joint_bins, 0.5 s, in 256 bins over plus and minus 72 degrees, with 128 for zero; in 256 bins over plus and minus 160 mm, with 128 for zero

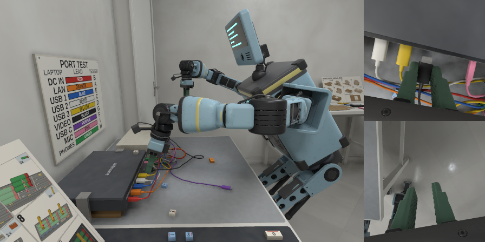R joints 147 49 -90 99 -73 102 -148, 511 -260 207, 3 2 -100, 35 -94 0, 23. L joints 133 55 -102 84 86 -70 32, 650 386 59, 34 0 -94, 1 -100 0, 19. Torso joints 303. Base. Camera 513 1049 398, 2 -97 -25, -100 -2 -3

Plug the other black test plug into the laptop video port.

128 128 128 128 128 128 128 53 127 127 128 126 128 129 127 0 128 128 128 128
